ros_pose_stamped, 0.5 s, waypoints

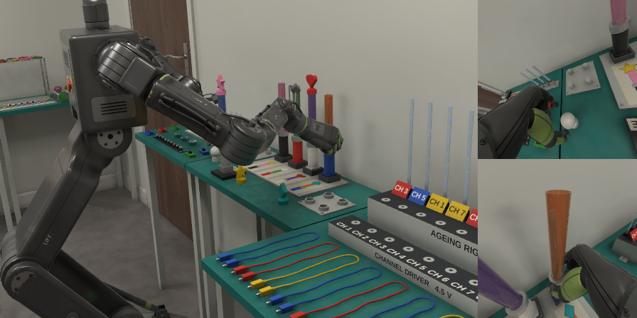R 628 -132 863, 45 49 -75, 73 -68 0, 16, tips 14 25 124, 15 68 125, 7 43 71, -10 40 63, -21 40 56. L 404 259 826, 0 0 -100, -84 -54 0, 33, tips 15 -14 124, 15 -80 125, 6 -43 74, -10 -40 66, -22 -39 59. Base. Camera -184 -1518 1352, 34 89 -31, 93 -37 -6
right_pose: {position: {x: 0.6279, y: -0.1315, z: 0.8626}, orientation: {x: -0.856, y: -0.374, z: -0.326, w: 0.143}}
right_gripper: {position: 0.0161}
right_thumb: {thumb_x: 0.0145, thumb_y: 0.0245, thumb_z: 0.1240}
right_index: {index_x: 0.0148, index_y: 0.0680, index_z: 0.1247}
right_middle: {middle_x: 0.0068, middle_y: 0.0433, middle_z: 0.0707}
right_ring: {ring_x: -0.0096, ring_y: 0.0401, ring_z: 0.0628}
right_little: {little_x: -0.0210, little_y: 0.0400, little_z: 0.0564}
left_pose: {position: {x: 0.4042, y: 0.2593, z: 0.8256}, orientation: {x: -0.878, y: 0.479, z: 0.000, w: 0.000}}
left_gripper: {position: 0.0331}
left_thumb: {thumb_x: 0.0147, thumb_y: -0.0136, thumb_z: 0.1241}
left_index: {index_x: 0.0153, index_y: -0.0800, index_z: 0.1254}
left_middle: {middle_x: 0.0064, middle_y: -0.0434, middle_z: 0.0737}
left_ring: {ring_x: -0.0101, ring_y: -0.0403, ring_z: 0.0662}
left_little: {little_x: -0.0218, little_y: -0.0391, little_z: 0.0593}
base: {forward: 0.0000, left: 0.0000, turn_left: 0.000}

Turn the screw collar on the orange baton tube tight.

right_pose: {position: {x: 0.6277, y: -0.1283, z: 0.8623}, orientation: {x: -0.932, y: -0.075, z: -0.355, w: 0.028}}
right_gripper: {position: 0.0013}
right_thumb: {thumb_x: 0.0155, thumb_y: 0.0291, thumb_z: 0.1237}
right_index: {index_x: 0.0158, index_y: 0.0640, index_z: 0.1245}
right_middle: {middle_x: 0.0068, middle_y: 0.0434, middle_z: 0.0682}
right_ring: {ring_x: -0.0095, ring_y: 0.0400, ring_z: 0.0600}
right_little: {little_x: -0.0209, little_y: 0.0398, little_z: 0.0536}
left_pose: {position: {x: 0.4048, y: 0.2599, z: 0.8253}, orientation: {x: -0.878, y: 0.479, z: 0.000, w: 0.000}}
left_thumb: {thumb_x: 0.0149, thumb_y: -0.0134, thumb_z: 0.1241}
left_middle: {middle_x: 0.0064, middle_y: -0.0434, middle_z: 0.0738}
left_ring: {ring_x: -0.0101, ring_y: -0.0401, ring_z: 0.0657}
left_little: {little_x: -0.0215, little_y: -0.0390, little_z: 0.0594}
base: {forward: 0.0000, left: -0.0001, turn_left: 0.000}
